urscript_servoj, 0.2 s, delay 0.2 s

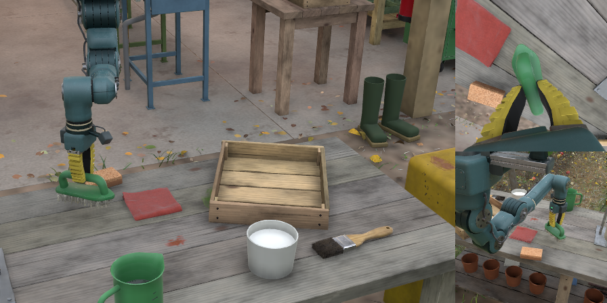R joints -75 29 66 11 0 -105 115, 189 488 121, 1 1 -100, 64 77 1, 21. Torso joints 191. Base. Camera 496 2033 983, -37 -81 -45, -91 41 2
servoj([-1.3175, 0.5045, 1.1490, 0.1888, -0.0037, -1.8339, 2.0130])
rq_move(197)
set_torso([0.191])
set_base([0.000, 0.000, 0.0000])

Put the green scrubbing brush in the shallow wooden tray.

servoj([-1.3317, 0.5331, 1.1738, 0.1904, -0.0033, -1.8921, 2.0262])
rq_move(237)
